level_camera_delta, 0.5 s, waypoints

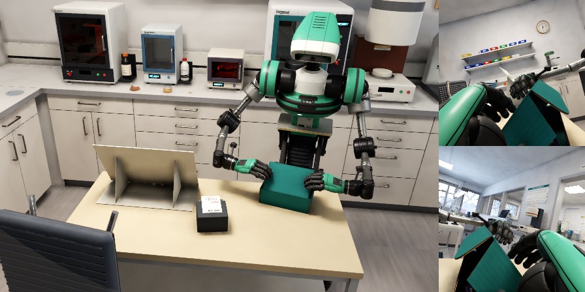R 228 867 1460, 79 61 -7, 47 -68 -57, 49, tips 15 16 124, 21 80 126, 5 79 125, -13 79 122, -28 81 109. L 419 867 1389, -64 61 46, 73 68 11, 48, tips 15 -16 124, 21 -80 126, 4 -79 125, -12 -79 121, -28 -81 109. Base. Camera 1818, 1 45 89, 100 -3 0

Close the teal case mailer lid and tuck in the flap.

R500501501500500500499t500499500i500497500r500500500l500500500 L502500500500500500498t500500500i500505499m500501500r500501500l500502500 B500500500
